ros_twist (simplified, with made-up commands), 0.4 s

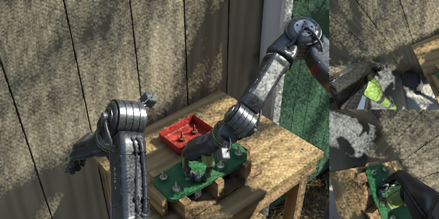R 442 -38 87, -1 0 -100, 97 23 -1, 18, tips 15 29 124, 24 61 125, 6 62 125, -10 40 66, -22 40 60. L 549 203 258, 0 0 -100, -100 0 0, 96, tips 15 12 123, 21 -106 124, 4 -106 125, -13 -107 122, -28 -104 102. Base. Camera 32 691 918, 46 -67 -59, -85 -53 -6

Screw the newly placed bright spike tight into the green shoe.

right_twist: {linear: {x: 0.002, y: 0.000, z: -0.002}, angular: {x: -0.01, y: 0.00, z: -1.43}}
right_gripper: {position: 0.000}
right_thumb: {thumb_x: 0.003, thumb_y: 0.044, thumb_z: -0.009}
right_index: {index_x: -0.004, index_y: -0.018, index_z: -0.008}
right_middle: {middle_x: 0.000, middle_y: -0.015, middle_z: -0.007}
right_ring: {ring_x: 0.002, ring_y: 0.000, ring_z: -0.008}
right_little: {little_x: 0.002, little_y: -0.001, little_z: -0.009}
left_twist: {linear: {x: 0.000, y: 0.000, z: 0.000}, angular: {x: 0.00, y: 0.00, z: 0.00}}
left_gripper: {position: 0.096}
left_thumb: {thumb_x: 0.000, thumb_y: 0.000, thumb_z: 0.000}
left_index: {index_x: 0.000, index_y: 0.000, index_z: 0.000}
left_middle: {middle_x: 0.000, middle_y: 0.000, middle_z: 0.000}
left_ring: {ring_x: 0.000, ring_y: 0.000, ring_z: 0.000}
left_little: {little_x: 0.000, little_y: 0.000, little_z: 0.000}
cmd_vel: {linear: {x: 0.000, y: 0.000}, angular: {z: 0.000}}
